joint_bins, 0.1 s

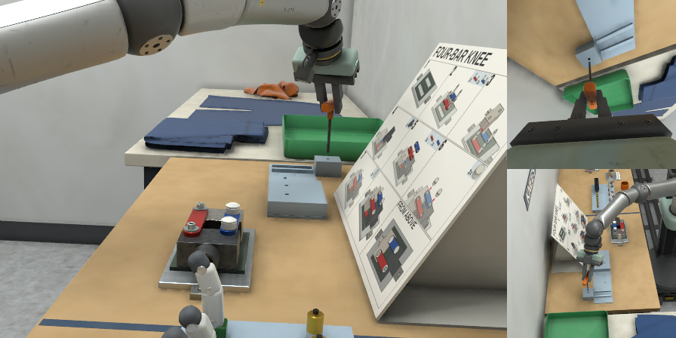R joints 63 69 58 34 -44 57 -16, 631 -584 137, 54 -21 -82, 36 93 0, 17. Torso joints 405. Camera -444 -470 282, 97 3 -25, 4 -100 4

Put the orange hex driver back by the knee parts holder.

129 128 128 130 128 126 128 17 128
